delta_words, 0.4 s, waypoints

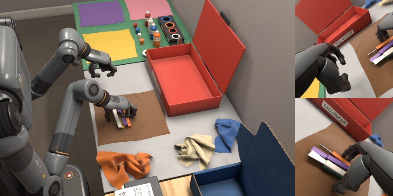R -104 952 819, 2 100 0, 96 -2 29, 76, tips 17 1 123, 28 93 125, 6 93 124, -13 40 66. L -176 878 974, 2 100 0, -96 2 -29, 13, tips 17 -26 108, 26 -67 109, 6 -44 74, -13 -41 67. Base. Camera 971, 0 72 69, 100 -1 0

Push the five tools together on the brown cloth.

R left 1 near 1 close 30t500516500i499484500m500484500r500500500 L right 0 open 1t501500499i499500500m500500500r500500500 B500500500
